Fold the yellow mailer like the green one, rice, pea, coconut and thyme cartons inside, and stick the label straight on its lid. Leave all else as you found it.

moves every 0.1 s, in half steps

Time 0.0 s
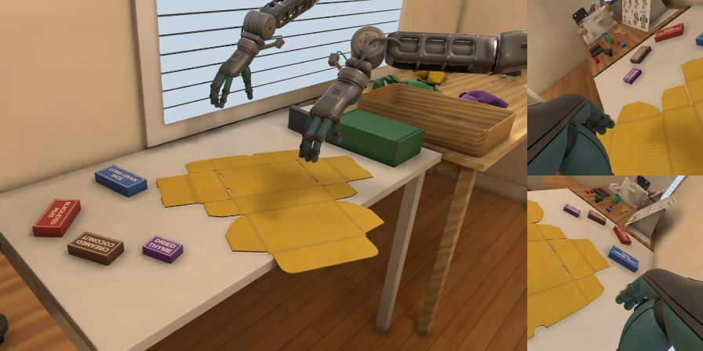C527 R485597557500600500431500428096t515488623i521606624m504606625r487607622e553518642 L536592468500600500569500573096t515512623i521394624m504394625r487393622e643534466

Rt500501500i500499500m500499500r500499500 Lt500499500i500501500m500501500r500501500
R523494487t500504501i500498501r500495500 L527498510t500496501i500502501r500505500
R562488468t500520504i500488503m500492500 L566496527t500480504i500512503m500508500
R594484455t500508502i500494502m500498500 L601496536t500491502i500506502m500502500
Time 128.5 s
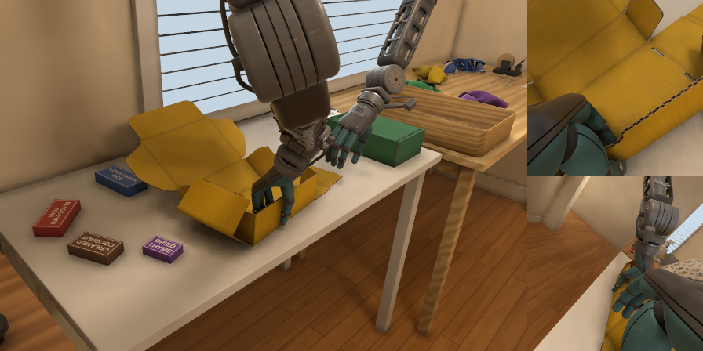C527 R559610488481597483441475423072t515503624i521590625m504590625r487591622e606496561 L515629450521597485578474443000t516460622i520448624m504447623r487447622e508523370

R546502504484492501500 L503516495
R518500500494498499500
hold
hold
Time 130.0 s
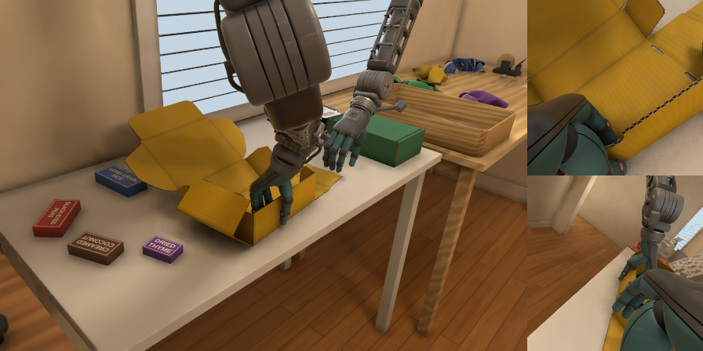C527 R556618497488598484441480421072t515503624i521590625m504590625r487591622e600498565 L515629451524596483577471443000t516461622i521449624m504448623r487448621e507524370

R442542512515500489500
R435534498515500489500
R429528487512500490500
R428524482512500492500
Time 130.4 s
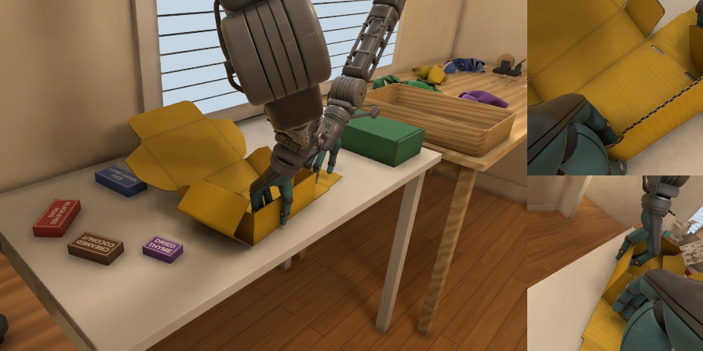C527 R542625497495600494440492420072t515503624i521590625m504590625r487591622e590507565 L515629451524596483577471443000t516461622i521449624m504448623r487448621e507524370

R434516465508500493500
R443510451505500495500
R461504436m500501500
R479496434
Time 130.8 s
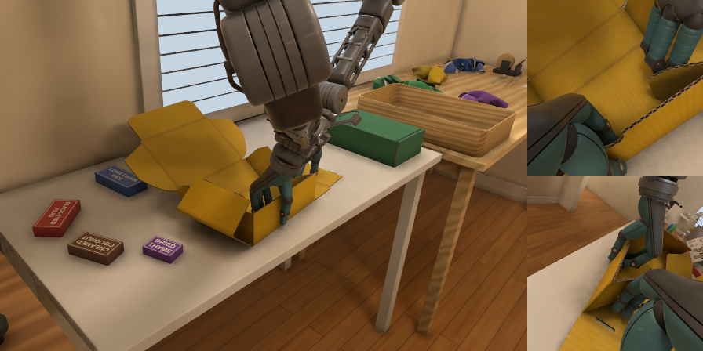C527 R531627486498600497440497420072t515503624i521590625m504591625r487591622e583516561 L515629451524596483577471443000t516461622i521449624m504448623r487448621e507524370

R488464463
R490432500
R493416523i500501500
R494422525498500502500
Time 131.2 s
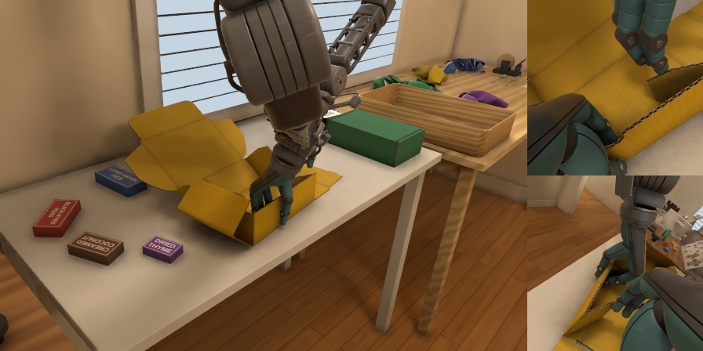C527 R528613486498600497440496420073t515503624i521590625m504591625r487591622e585512564 L515629451524596483577471443000t516461622i521449624m504448623r487448621e507524370

R496456528490498508500
R497494534480500516500
R498514538475500519500
R497516540473500519500
